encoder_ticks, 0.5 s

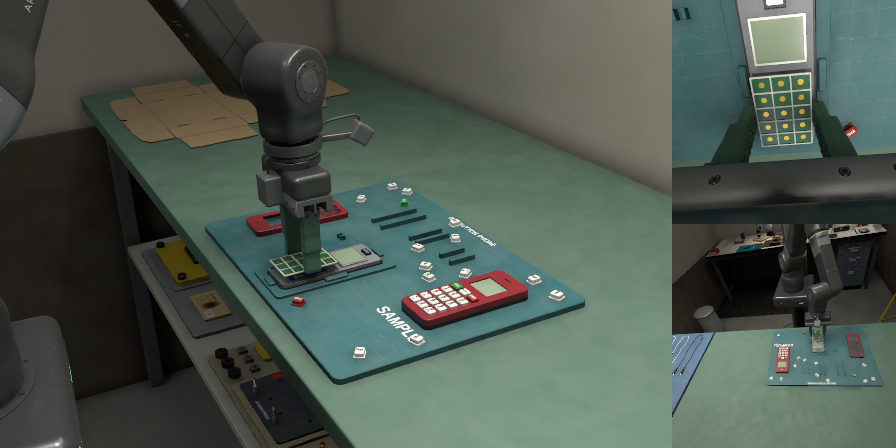R joints -30 44 100 0 36 26, 468 164 38, 0 0 -100, 8 -100 0, 50. Torso joints 455. Base. Camera 197 -777 507, 29 87 -40, 94 -35 -6
1702,2543,3187,2048,2461,2343,50,455,0,0,2048

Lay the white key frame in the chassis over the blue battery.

1704,2551,3187,2052,2451,2337,47,455,0,0,2048
